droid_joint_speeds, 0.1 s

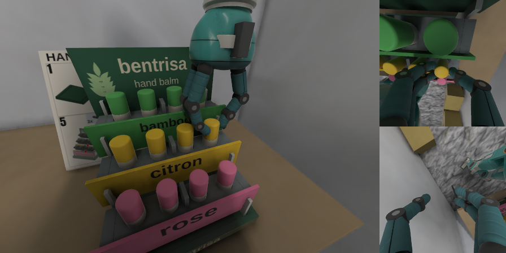R joints 121 119 -92 129 -66 98 90, 270 -399 341, 0 0 -100, -58 82 0, 48, tips 0 -33 145, 12 32 146, -12 32 147. L joints 98 67 -89 128 -84 73 53, 338 165 175, -6 -2 -100, 90 -44 -4, 22, tips 0 20 145, 12 -20 147, -12 -19 147. Torso joints 478. Base. Head 44 33. Camera 172 62 291, 60 58 -55, 69 -72 0

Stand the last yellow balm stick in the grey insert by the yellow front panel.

[0.00, 0.00, 0.00, 0.00, 0.00, 0.00, 0.00, 0.62, 0.000, 0.000, 0.000, 0.000, 0.000, 0.000, 0.000, 0.000, 0.000, 0.02, 0.02, 0.02, 0.01, 0.03, 0.02, 0.00, 0.79, 0.000, 0.018, 0.002, 0.000, -0.016, 0.003, 0.000, -0.014, 0.001, 0.000, 0.000, 0.000, 0.00, 0.00, 0.00]
